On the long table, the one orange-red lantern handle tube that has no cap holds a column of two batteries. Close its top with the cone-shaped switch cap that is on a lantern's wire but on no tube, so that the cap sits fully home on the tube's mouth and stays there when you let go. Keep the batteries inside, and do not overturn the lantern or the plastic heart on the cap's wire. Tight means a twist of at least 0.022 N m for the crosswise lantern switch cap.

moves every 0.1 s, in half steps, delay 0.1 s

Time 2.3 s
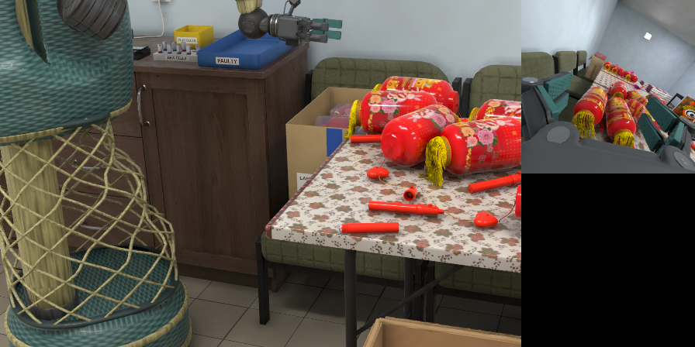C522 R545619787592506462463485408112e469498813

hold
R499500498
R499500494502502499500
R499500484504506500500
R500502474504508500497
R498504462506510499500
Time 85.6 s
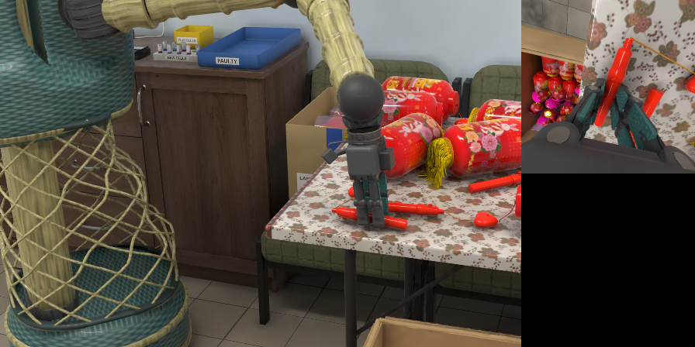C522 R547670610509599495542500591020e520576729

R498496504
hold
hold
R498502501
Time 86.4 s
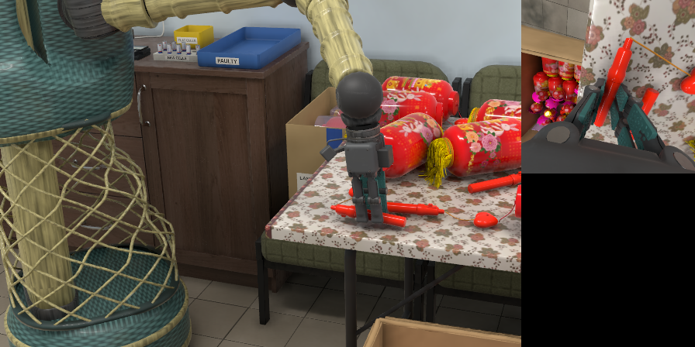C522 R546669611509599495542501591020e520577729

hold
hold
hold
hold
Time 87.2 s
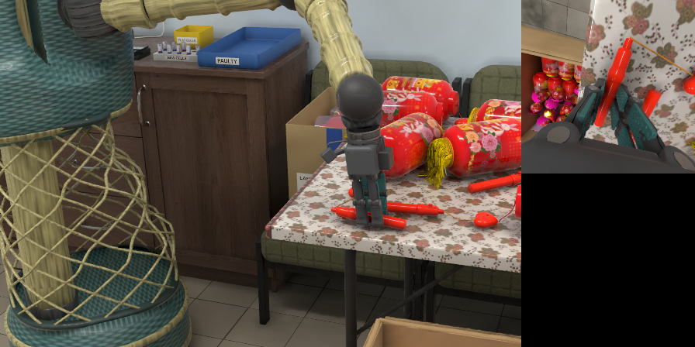C522 R546670610509599495542500591020e520578728

R498502504
R498496504
hold
hold
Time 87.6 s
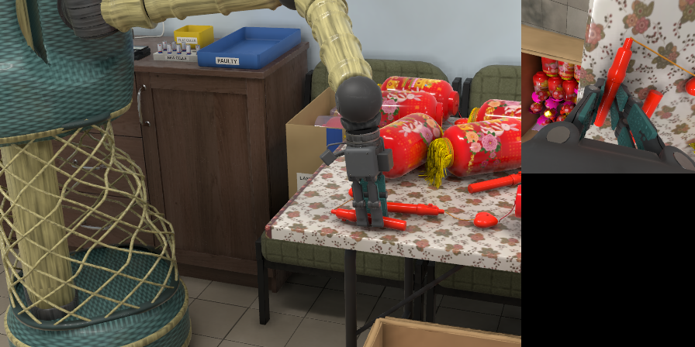C522 R546670610510599495542500591020e520578728

hold
hold
hold
R498498501
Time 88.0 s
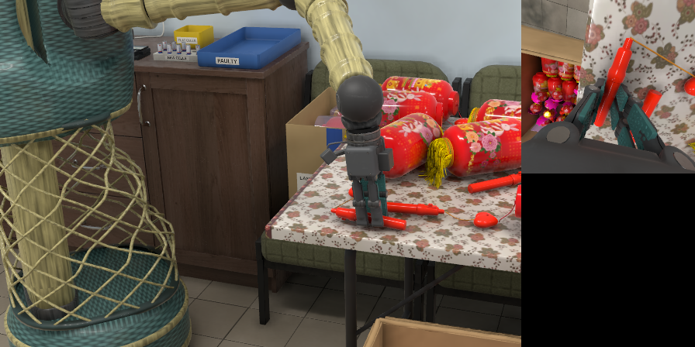C522 R546670610509599495542500591020e520578728

hold
R499498503500500500515
hold
hold
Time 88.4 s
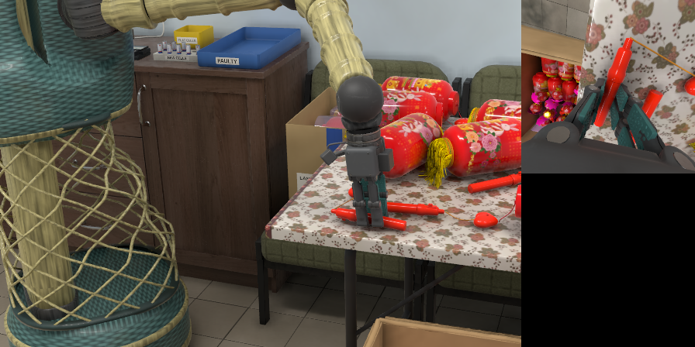C522 R547670610509599495542500591022e520578728

hold
R497494502
R497490502
R498480504
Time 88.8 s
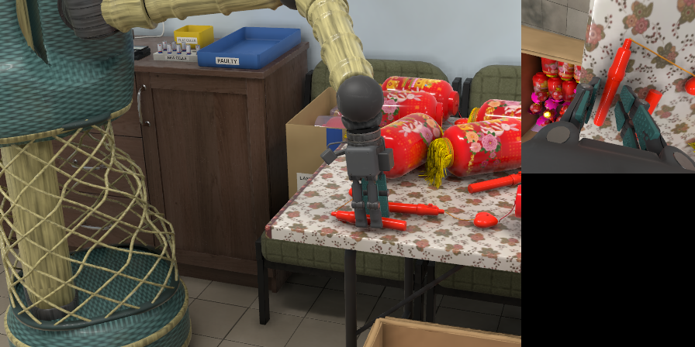C522 R546670610509599495542500591036e520577729

R499468506
R497458507496498498517e498486497
R494452509492498491500e501484509
R490448511486500485525
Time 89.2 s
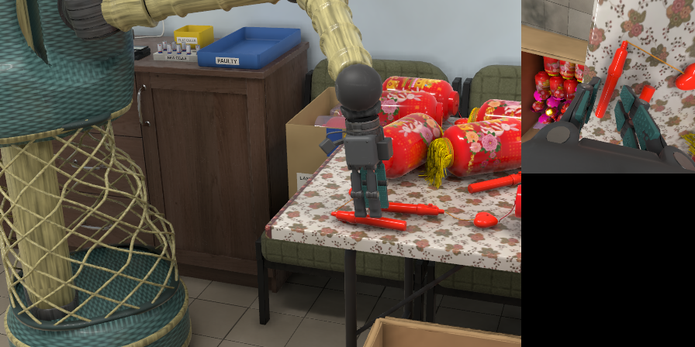C522 R546664611510599494541501591036e520573731

R488444512480502482500
R487442517477500479510e500466535
R485444521477500479500
R480446521477500479500
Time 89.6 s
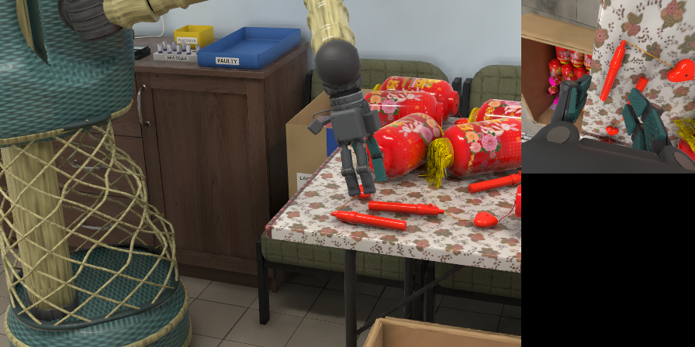C522 R544652613524595482542507590069e520562742

R476446522477500479500e495466534
R475452520480500479500e495472534
R480460517481500481500e496478531
R484472512485500483500
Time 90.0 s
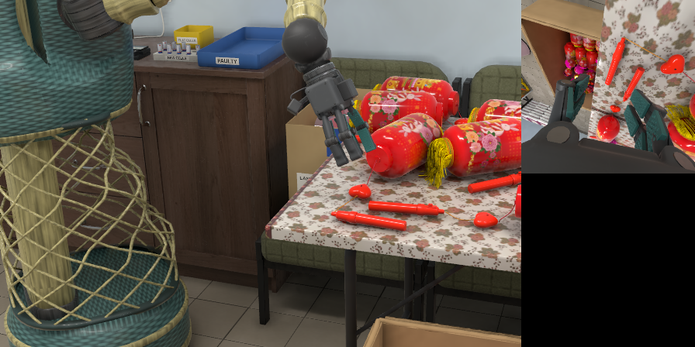C522 R539639619539586466544515588070e518552753

R486482508488500488500
R488480512490500492500
R491480512494500494500
R494488509498500497500
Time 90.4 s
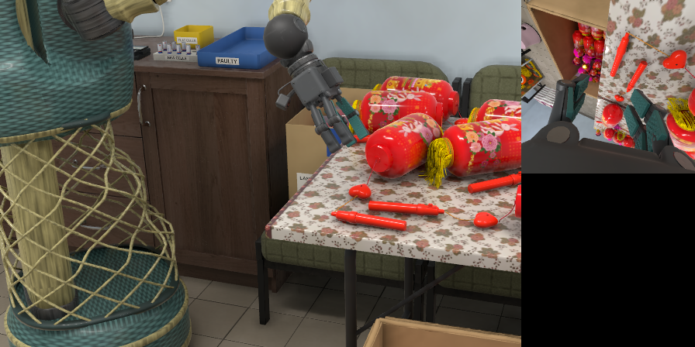C522 R535634621547578458546520587070e518549759

hold
R499502498
hold
R499496503
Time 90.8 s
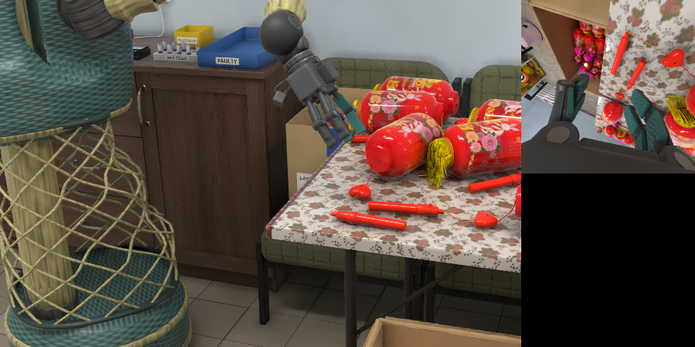C522 R535633622548576457546520587070e517548760

hold
hold
R501498502
R499496503
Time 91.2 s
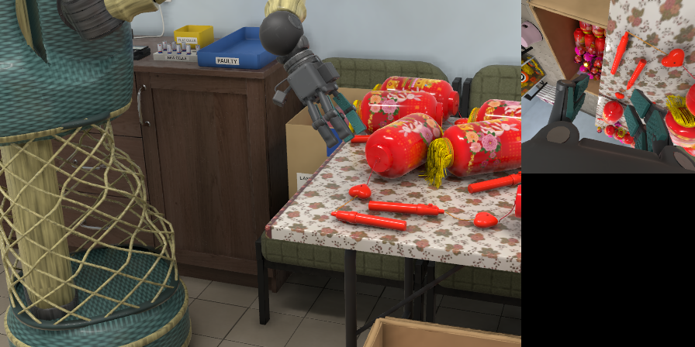C522 R535632622548576457546520587070e517548760

hold
R498496501
hold
hold
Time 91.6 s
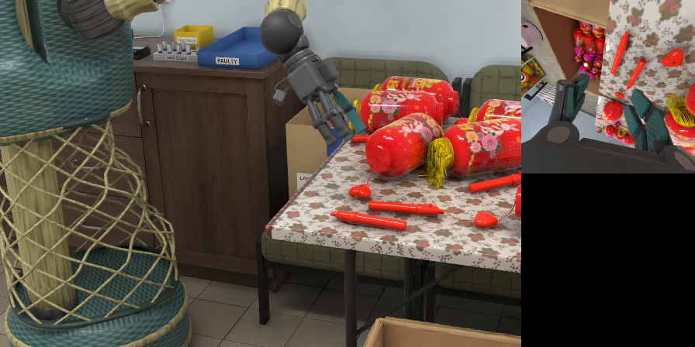C522 R535632622548576457546520587070e517548760

hold
hold
hold
hold
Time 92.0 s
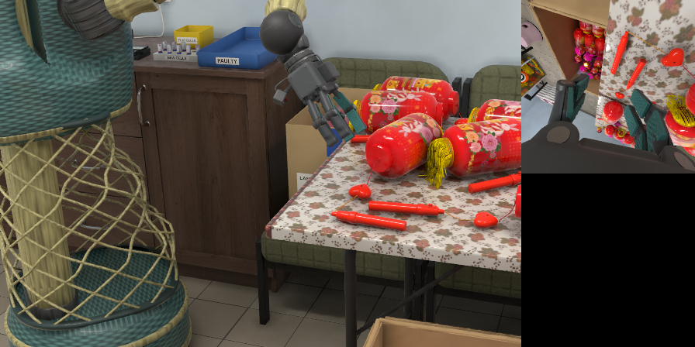C522 R535632622548576457546520587070e517548760

hold
hold
hold
hold
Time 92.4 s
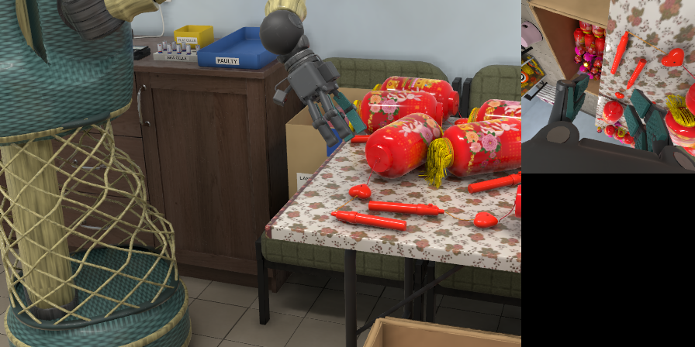C522 R535632622548576457546520587070e517548760

done
